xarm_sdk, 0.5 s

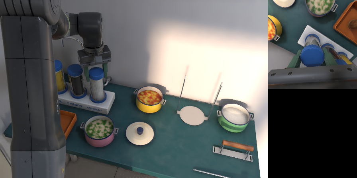R 588 61 960, 0 0 -100, -57 82 0, 57. Camera -82 -210 1602, 70 13 -70, 21 -98 4
arm.set_servo_cartesian([588.0, 60.5, 959.7, 180.0, 0.1, -145.6])
arm.set_gripper_position(443)

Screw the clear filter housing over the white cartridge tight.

arm.set_servo_cartesian([586.1, 59.4, 958.8, 180.0, 0.1, -214.7])
arm.set_gripper_position(368)
